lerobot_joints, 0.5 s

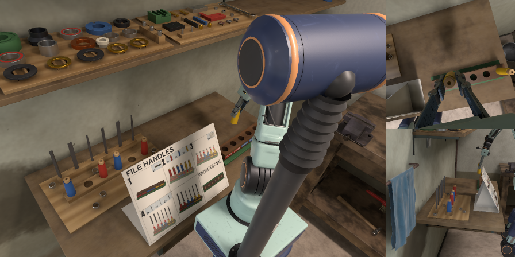R joints 41 25 -7 106 22 43 -69, 424 -331 211, 25 4 -97, 11 -99 -1, 28. Torso joints 418. Base. Camera -199 480 942, 57 -50 -65, -60 -80 9
{"j1.pos": 41.2, "j2.pos": 25.2, "j3.pos": -6.6, "j4.pos": 105.7, "j5.pos": 22.4, "j6.pos": 42.9, "j7.pos": -69.2, "grip.pos": 20, "t1.pos": 418.0, "forward.pos": 0.0, "left.pos": 0.0, "turn_left.pos": 0.0}

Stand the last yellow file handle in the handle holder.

{"j1.pos": 51.6, "j2.pos": 38.7, "j3.pos": -6.8, "j4.pos": 87.5, "j5.pos": 23.4, "j6.pos": 49.6, "j7.pos": -77.7, "grip.pos": 0, "t1.pos": 418.0, "forward.pos": 0.0, "left.pos": -0.1, "turn_left.pos": 0.0}
